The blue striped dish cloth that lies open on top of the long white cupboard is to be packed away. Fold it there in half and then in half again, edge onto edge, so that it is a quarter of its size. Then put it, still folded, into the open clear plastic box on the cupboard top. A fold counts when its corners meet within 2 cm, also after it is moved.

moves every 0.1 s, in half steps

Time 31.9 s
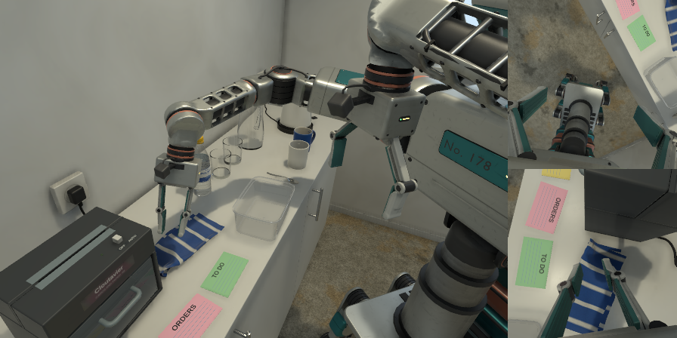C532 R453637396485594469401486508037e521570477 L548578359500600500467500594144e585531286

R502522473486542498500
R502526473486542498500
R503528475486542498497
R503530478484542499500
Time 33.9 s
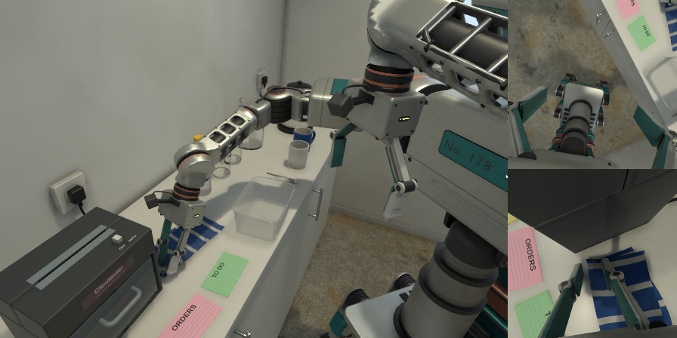C532 R450656385473590465420500560034e520583473 L548578359500600500467500594144e585531286

R500520500
R500510500
hold
R500500500500500500488
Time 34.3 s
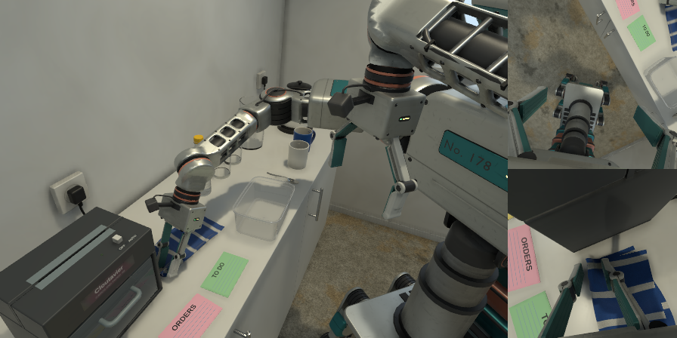C532 R450658385473590465420500560034e520585473 L548578359500600500467500594144e585531286

hold
hold
hold
R500500500500500500490
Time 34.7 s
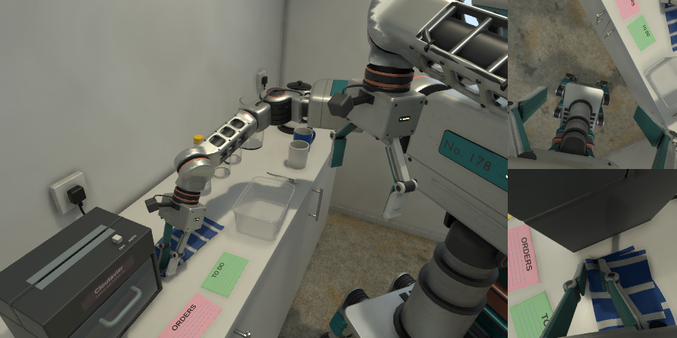C532 R450658385473590465420500560018e520585473 L548578359500600500467500594144e585531286

hold
R499502498500500500497
hold
hold
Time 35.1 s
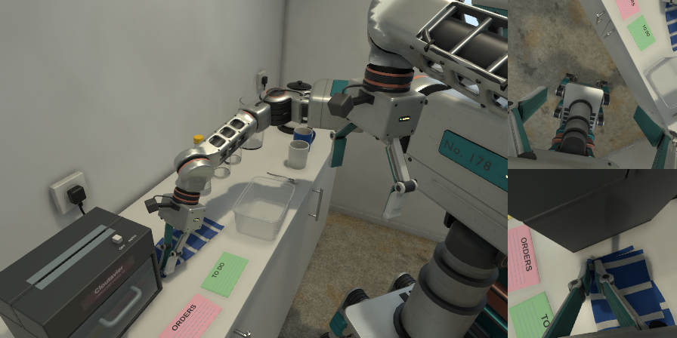C532 R450659385473590465420500560009e520585473 L548578359500600500467500594144e585531286

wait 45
R500500500500500500495
R500500500500500500495
R500502500500500500495
R502498499502502503500
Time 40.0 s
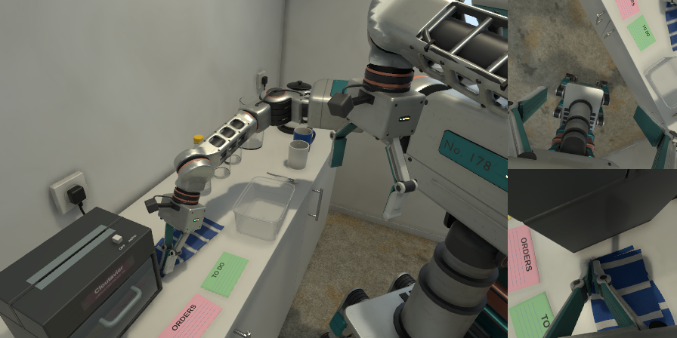C532 R450659385473590465420500560003e520585473 L548578359500600500467500594144e585531286

R503494498507504510500
R506488495513506517500
R511486494518506524500
R514488492522508529500
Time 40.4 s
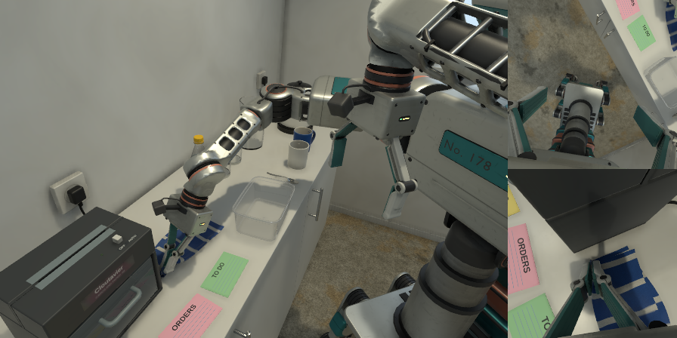C532 R451657384462588473423486563002e519582472 L548578359500600500467500594144e585531286

R515494491523508530500
R513498490520508525500
R508500494515506519500
R505500496
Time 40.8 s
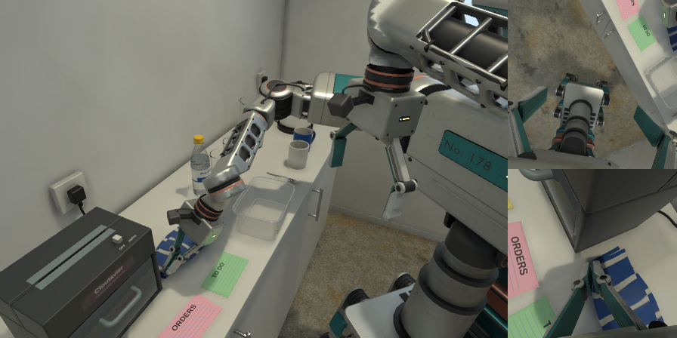C532 R453656383448584485430468563002e519578468 L548578359500600500467500594144e585531286

R502500499
hold
hold
R503502498504502505500
R505506496505502509500
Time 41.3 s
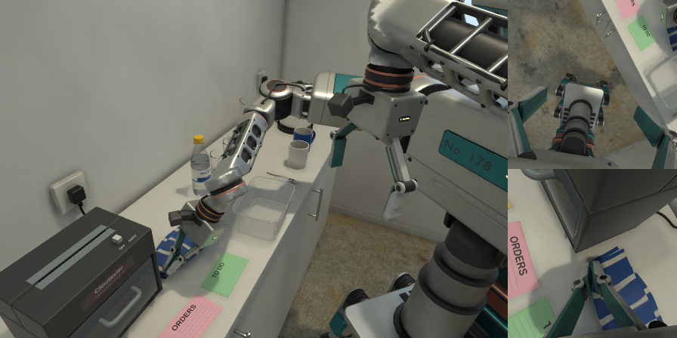C532 R453656383447584486430467563002e518577466 L548578359500600500467500594144e585531286

R510508493508504514500
R508510494509504515500
R508508494511504514500
R505506494509504511515
